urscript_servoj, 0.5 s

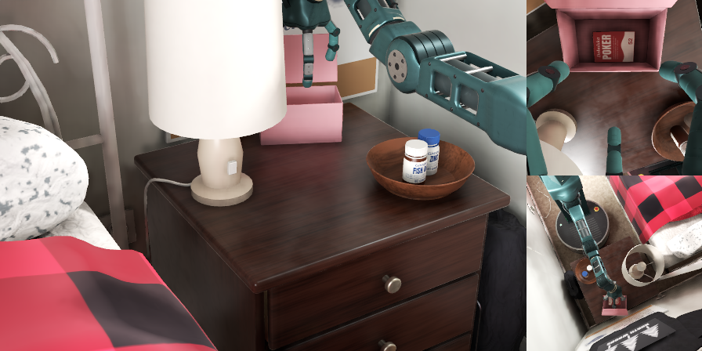R joints 3 82 42 19 -82 145, 754 -6 700, 16 -8 -98, -82 -56 -9, 109, tips 0 -63 153, 54 31 152, -55 31 152. Torso joints 185. Camera -506 783 1248, 77 -42 -47, -49 -87 -2
servoj([0.0478, 1.4266, 0.7341, 0.3402, -1.4297, 2.5281])
rq_move(67)
set_thumb([0.000, -0.063, 0.153])
set_index([0.054, 0.031, 0.152])
set_middle([-0.055, 0.031, 0.152])
set_torso([0.185])

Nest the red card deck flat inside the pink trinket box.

servoj([0.0473, 1.4368, 0.7286, 0.3398, -1.4356, 2.5310])
rq_move(68)
set_index([0.054, 0.031, 0.153])
set_middle([-0.054, 0.032, 0.152])
